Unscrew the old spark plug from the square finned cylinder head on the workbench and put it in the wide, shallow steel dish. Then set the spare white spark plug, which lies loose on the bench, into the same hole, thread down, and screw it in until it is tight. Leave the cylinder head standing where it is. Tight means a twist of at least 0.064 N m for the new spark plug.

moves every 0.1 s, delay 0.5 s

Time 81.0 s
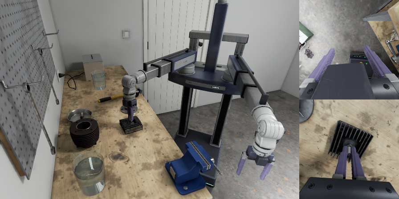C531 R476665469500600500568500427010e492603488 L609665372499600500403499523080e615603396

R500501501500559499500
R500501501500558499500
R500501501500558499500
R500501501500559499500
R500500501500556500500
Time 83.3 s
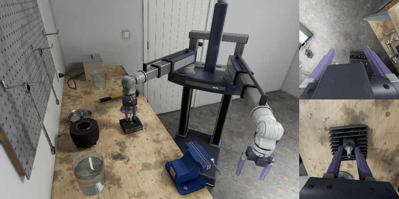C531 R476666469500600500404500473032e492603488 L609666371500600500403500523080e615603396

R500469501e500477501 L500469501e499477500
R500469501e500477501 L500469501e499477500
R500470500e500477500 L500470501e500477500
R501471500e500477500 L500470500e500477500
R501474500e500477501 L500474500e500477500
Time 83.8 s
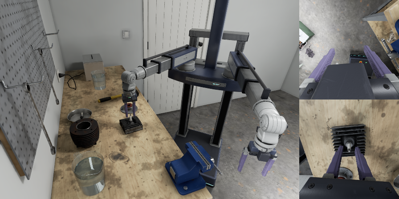C531 R476657469500600500404500473032e492593488 L609657371500600500403500523080e615593396

R501481501e500482501 L501481501e500482500
L501491501
hold
hold
hold
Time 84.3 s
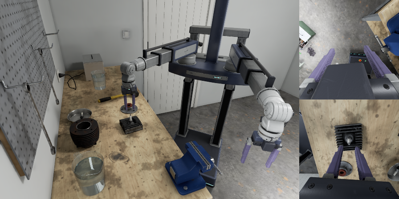C531 R476644469500600500404500473032e492580488 L609644371500600500403500523080e615580396

hold
hold
hold
hold
hold
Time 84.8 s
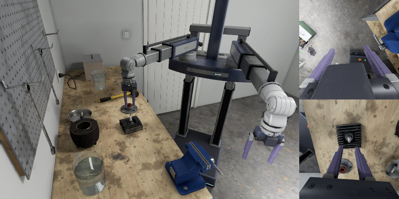C531 R476641469500600500404500473032e493578488 L609641371500600500403500523080e615578396

hold
hold
hold
hold
hold
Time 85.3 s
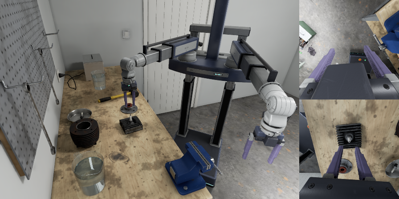C531 R476641469500600500404500473032e493578488 L609641371500600500403500523080e615578396

hold
hold
hold
hold
hold
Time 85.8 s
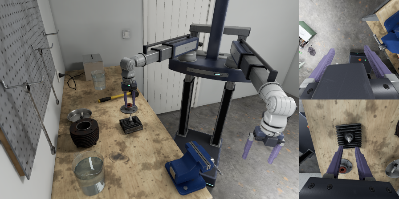C531 R476641469500600500404500473032e493578488 L609641371500600500403500523080e615578396

done
